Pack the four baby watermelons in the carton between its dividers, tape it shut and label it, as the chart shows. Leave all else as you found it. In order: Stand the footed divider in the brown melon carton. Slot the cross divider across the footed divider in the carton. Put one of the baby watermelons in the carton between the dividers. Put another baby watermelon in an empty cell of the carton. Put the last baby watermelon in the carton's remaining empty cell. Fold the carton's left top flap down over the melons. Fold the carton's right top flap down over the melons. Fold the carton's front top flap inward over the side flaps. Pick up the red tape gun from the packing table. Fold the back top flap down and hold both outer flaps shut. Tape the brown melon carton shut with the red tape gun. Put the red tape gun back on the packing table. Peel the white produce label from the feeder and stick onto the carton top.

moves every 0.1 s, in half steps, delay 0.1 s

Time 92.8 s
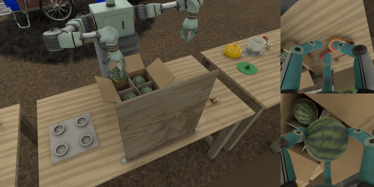C547 R463675460507599489458513590094t500444646i546527646m453528646e393612448 L576654515500600500593500538028t500522646i519489647m481489647e588618581

R506506515
hold
hold
hold
hold
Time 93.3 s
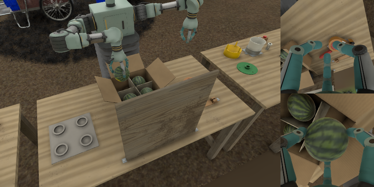C547 R465678463505599489459512591094t500443646i546527646m453528646e395613447 L576654515500600500593500538028t500522646i519489647m481489647e588618581

R498504501
R497518502
R495544503
R493566504500502500500e507540493
R492582506
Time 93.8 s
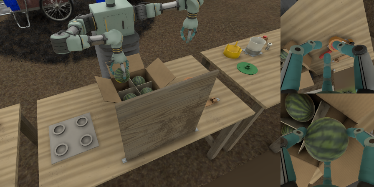C547 R465684463505599489459512591094t500443646i546527646m453528646e396617447 L576654515500600500593500538028t500522646i519489647m481489647e588618581

R493588504
R493584504
R495574503
R495564503
R498558504
